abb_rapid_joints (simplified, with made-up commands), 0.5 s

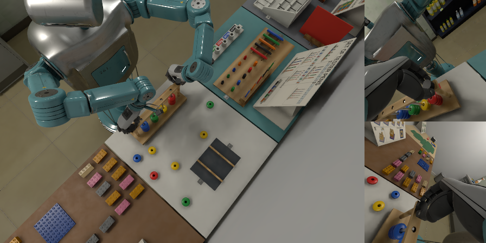R joints 139 12 -121 99 119 -104 170, 450 -146 999, 0 -1 -100, -17 -99 1, 22, tips 14 27 125, 21 65 126, 4 63 125. L joints 113 27 -92 82 134 -108 -108, 448 140 1000, -1 0 -100, 98 19 0, 22, tips 15 -26 125, 21 -63 126, 4 -64 125. Torso joints 220. Base. Camera 772 -205 1882, -20 23 -95, 75 67 1
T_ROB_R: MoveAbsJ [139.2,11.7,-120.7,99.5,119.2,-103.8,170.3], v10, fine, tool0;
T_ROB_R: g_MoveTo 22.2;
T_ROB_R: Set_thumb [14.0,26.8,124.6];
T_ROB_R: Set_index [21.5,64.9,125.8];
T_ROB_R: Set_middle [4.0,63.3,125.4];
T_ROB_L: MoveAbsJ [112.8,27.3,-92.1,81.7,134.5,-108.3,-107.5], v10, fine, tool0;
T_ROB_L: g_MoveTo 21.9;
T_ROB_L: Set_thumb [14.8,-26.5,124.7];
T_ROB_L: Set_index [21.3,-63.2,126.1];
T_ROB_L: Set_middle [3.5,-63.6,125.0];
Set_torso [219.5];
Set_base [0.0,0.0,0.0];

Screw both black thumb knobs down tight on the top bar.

T_ROB_R: MoveAbsJ [144.3,14.7,-121.2,111.2,108.6,-95.6,153.7], v100, fine, tool0;
T_ROB_R: g_MoveTo 33.5;
T_ROB_R: Set_thumb [14.7,21.3,124.7];
T_ROB_R: Set_index [21.1,69.6,125.7];
T_ROB_R: Set_middle [3.5,70.1,125.4];
T_ROB_L: MoveAbsJ [114.9,35.4,-94.4,88.4,137.2,-93.0,-87.6], v80, fine, tool0;
T_ROB_L: g_MoveTo 34.1;
T_ROB_L: Set_thumb [14.7,-22.3,124.7];
T_ROB_L: Set_index [20.4,-72.1,125.6];
T_ROB_L: Set_middle [3.5,-70.2,124.9];
Set_base [-0.1,0.0,0.0];
